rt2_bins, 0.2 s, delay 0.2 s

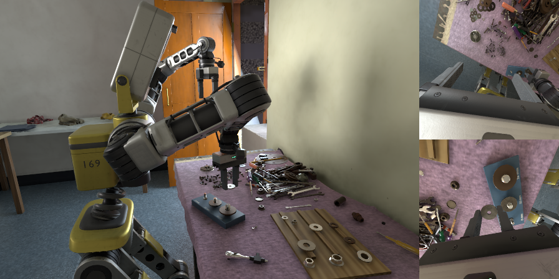R 348 -22 93, 0 0 -100, -94 -34 0, 34. L 340 271 373, -1 0 -100, 31 -95 0, 110. Base. Camera 119 -818 472, 19 95 -25, 98 -21 -4

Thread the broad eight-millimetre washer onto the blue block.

0 111 139 121 128 128 128 255 128 128 128 128 128 128 0 128 128 128
